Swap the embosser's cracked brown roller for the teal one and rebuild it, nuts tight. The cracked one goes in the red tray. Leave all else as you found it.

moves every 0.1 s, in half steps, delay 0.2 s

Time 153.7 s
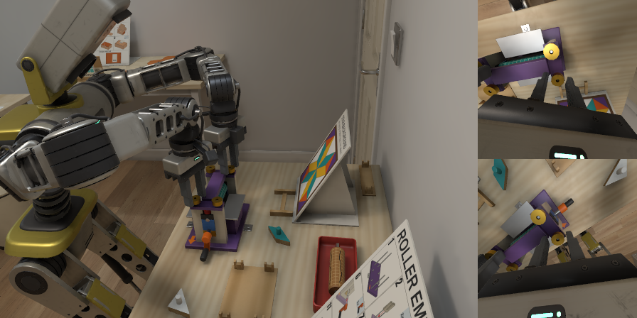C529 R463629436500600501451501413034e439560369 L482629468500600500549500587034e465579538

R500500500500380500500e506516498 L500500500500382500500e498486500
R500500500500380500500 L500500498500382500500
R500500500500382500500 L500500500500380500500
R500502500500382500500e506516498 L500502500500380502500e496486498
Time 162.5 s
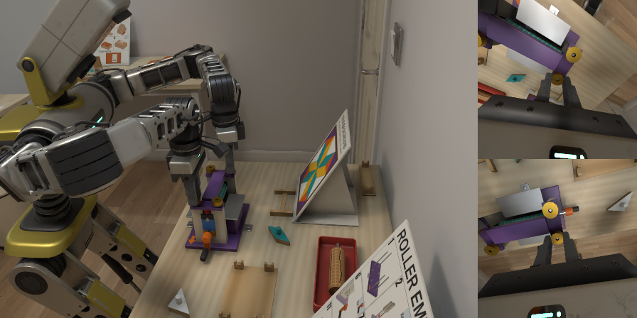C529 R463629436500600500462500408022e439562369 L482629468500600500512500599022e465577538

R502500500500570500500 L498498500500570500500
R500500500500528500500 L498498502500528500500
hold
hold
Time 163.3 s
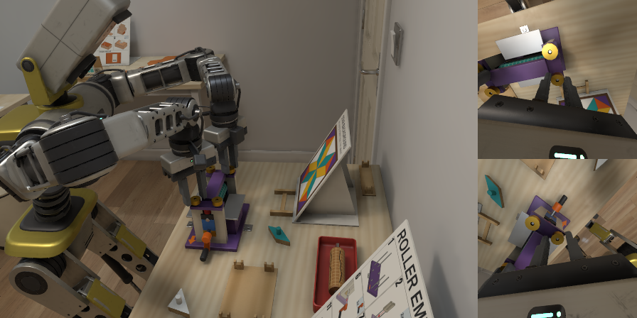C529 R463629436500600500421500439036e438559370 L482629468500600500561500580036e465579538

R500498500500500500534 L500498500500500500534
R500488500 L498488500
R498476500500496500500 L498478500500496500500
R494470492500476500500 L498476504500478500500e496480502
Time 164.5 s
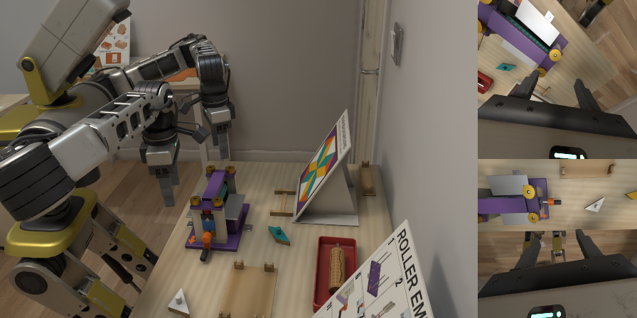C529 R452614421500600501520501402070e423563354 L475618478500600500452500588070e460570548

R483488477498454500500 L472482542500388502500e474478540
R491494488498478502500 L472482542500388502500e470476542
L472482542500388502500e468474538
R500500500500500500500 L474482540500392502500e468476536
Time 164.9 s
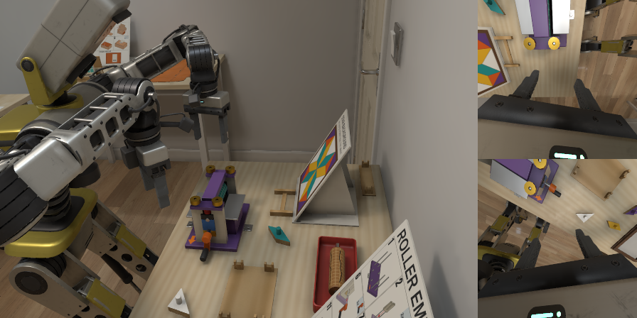C529 R447611415500600500555500416070e418566350 L470615486500600500406500533070e456566556

L476484535500402500500e470482532
L482488527502426500500e475486523
L487492519502452502500e483490515
L494496508500476502500
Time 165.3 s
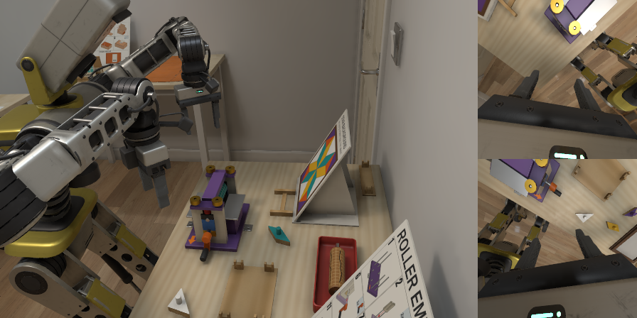C529 R447611415500600500556500417070e418566350 L464611495501600500411500454070e447560565

L498500502500492500500
L500500500
hold
hold
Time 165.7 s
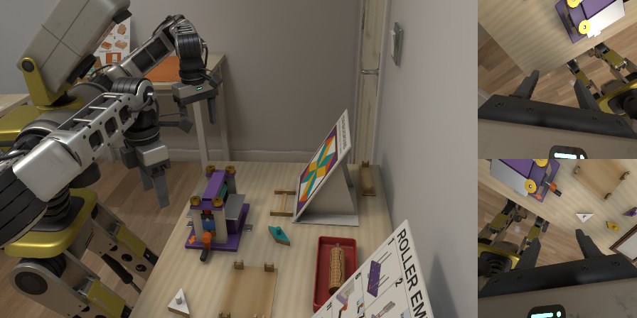C529 R447610415500600500555500417070e418566350 L463611496500600500417500444070e446559566

hold
hold
hold
hold
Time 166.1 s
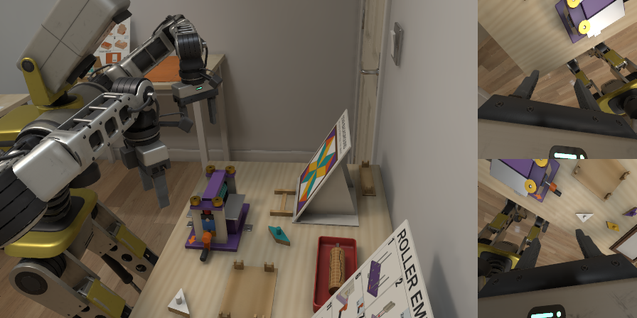C529 R447610415500600500555500417070e418566350 L463610496500600500417500444070e446559566

hold
hold
hold
hold
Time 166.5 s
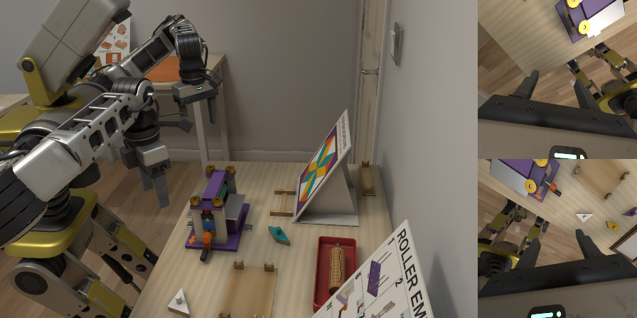C529 R447610415500600500555500417070e418566350 L463610496500600500417500444070e446559566

done
